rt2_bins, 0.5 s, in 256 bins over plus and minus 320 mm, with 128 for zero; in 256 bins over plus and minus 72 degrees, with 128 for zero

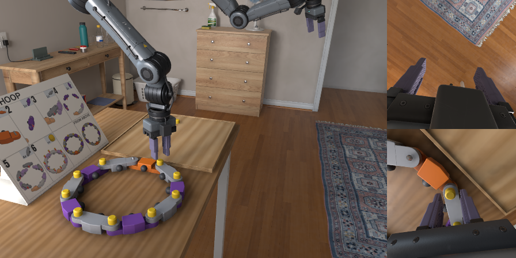R 287 -532 68, 0 0 -100, 48 88 0, 34. L 640 354 386, 21 28 -94, 57 -81 -11, 94. Base. Camera 762 -1337 561, -37 84 -40, 91 41 2

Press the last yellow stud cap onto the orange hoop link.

0 114 166 133 128 128 124 164 128 128 128 128 128 128 0 128 128 128
